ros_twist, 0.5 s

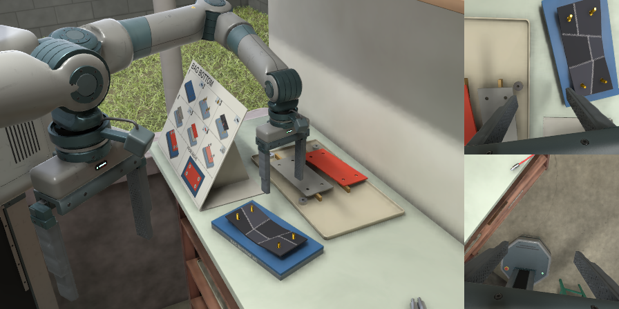R 512 -102 352, 0 0 -100, 0 -100 0, 128. L 422 527 89, 0 -1 -100, -39 -92 1, 94. Camera 969 -434 809, -51 70 -50, 82 56 -5

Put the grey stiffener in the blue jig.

right_twist: {linear: {x: 0.000, y: 0.000, z: 0.000}, angular: {x: 0.00, y: 0.00, z: 0.00}}
right_gripper: {position: 0.128}
left_twist: {linear: {x: -0.035, y: 0.200, z: -0.027}, angular: {x: 0.01, y: 0.00, z: -0.13}}
left_gripper: {position: 0.094}
